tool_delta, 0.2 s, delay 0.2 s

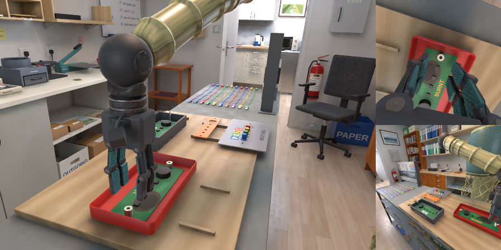R -99 280 433, 0 100 0, -94 0 33, 44. Camera 367, 1 34 94, 100 -3 0

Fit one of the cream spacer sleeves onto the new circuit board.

R501499525500500501487
